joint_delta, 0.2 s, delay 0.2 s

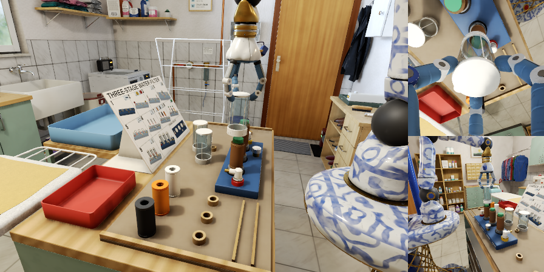R joints -20 4 -28 103 2 73 -128, 435 -45 283, 0 0 -100, -49 87 0, 51, tips 0 -32 146, 29 17 146, -30 17 146. Torso joints 558. Base. Camera 348 620 422, 25 -89 -37, -96 -28 2

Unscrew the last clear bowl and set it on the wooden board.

R492644447392589495620485t500518493i474487489m528486487 B500500500
